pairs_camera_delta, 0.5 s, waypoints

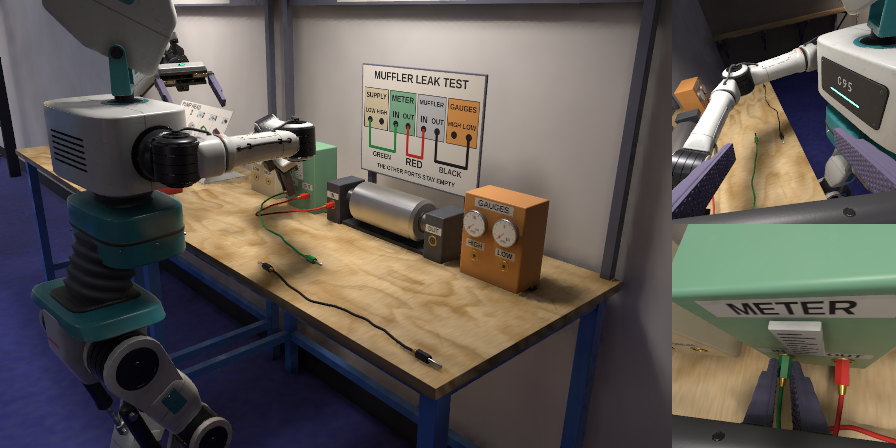R -146 -107 1867, 16 62 77, 61 55 -57, 16. L -369 -321 1605, 43 69 -58, -88 18 -44, 128. Base. Camera 585, 0 -94 -33

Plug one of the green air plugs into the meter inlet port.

R: position x=+0 y=+0 z=-1 rotation rx=-0.3 ry=+0.0 rz=+0.0 grip=+20 | L: position x=+0 y=+0 z=-1 rotation rx=+0.1 ry=+0.0 rz=+0.0 grip=-74 | base forward=+0 left=+0 turn_left=+0.0
